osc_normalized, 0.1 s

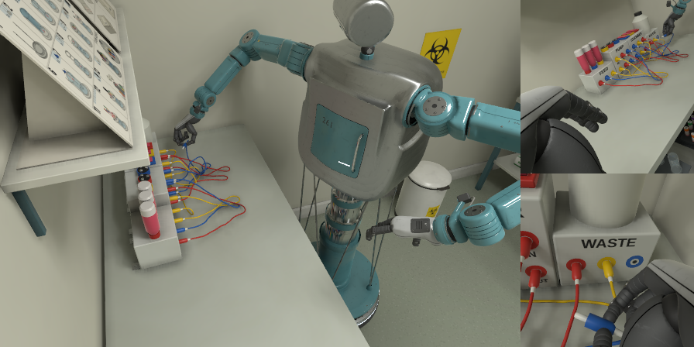R 350 -580 75, 28 44 -85, 57 -79 -22, 2, tips 18 34 106, 18 57 108, 7 46 62. L 292 327 249, -17 -34 -93, -64 76 -15, 96, tips 15 12 123, 21 -106 124, 4 -106 125. Base. Camera 954 572 978, -51 -58 -64, -75 66 0

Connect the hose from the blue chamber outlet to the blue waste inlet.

[0.011, -0.088, -0.008, 0.011, 0.010, -0.232, 1.00, 0.000, 0.012, -0.006, 0.005, -0.013, -0.006, 0.000, 0.000, 0.000, 0.000, 0.000, 0.000, 0.000, 0.000, 0.000, -1.00, 0.000, 0.000, 0.000, 0.000, 0.000, 0.000, 0.000, 0.000, 0.000, 0.000, 0.000, 0.000]
